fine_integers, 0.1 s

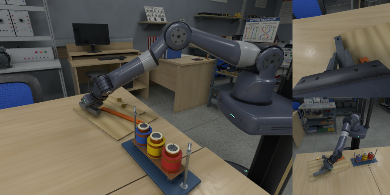R 821 -95 806, 57 -50 -66, -65 -76 1, 25. Base. Camera 540 636 1160, -2 -92 -39, -100 2 1
82143,-9477,80555,24563,-9082,11101,2452,0,0,0

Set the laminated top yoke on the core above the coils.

80515,-7426,84865,24490,-9214,11152,1640,0,1,0
